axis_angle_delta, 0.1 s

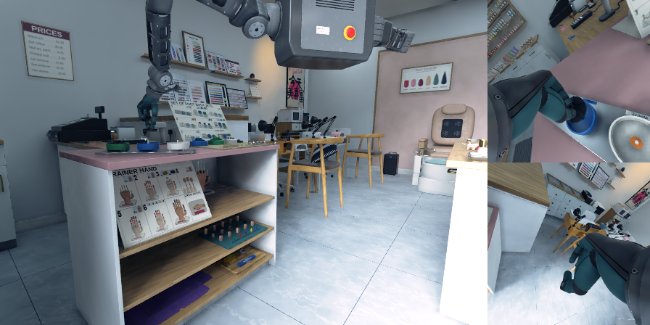R 544 -333 1259, 1 0 -100, 100 -1 1, 11, tips 17 29 107, 17 65 108, 7 44 74, -10 40 66. L 247 649 914, -1 1 -100, -78 -63 0, 3, tips 15 -34 124, 16 -60 125, 7 -45 63, -10 -43 56. Base. Camera -900 531 916, 96 -25 -15, -25 -97 0

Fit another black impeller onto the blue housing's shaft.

right position: 0.0 0.0 0.0; gripper: 1.1; thumb: 0.0 -0.1 0.0; index: 0.0 0.0 0.0; middle: 0.0 0.0 0.0; ring: 0.0 0.0 -0.1
left position: -0.4 0.8 -1.6; rotation: 0.99 -0.11 -0.02 0.1; gripper: 0.0; thumb: 0.1 -0.8 -0.2; index: 0.1 0.7 -0.2; middle: 0.0 0.0 0.0; ring: 0.0 0.0 0.0
base: 0.0 0.0 0.0
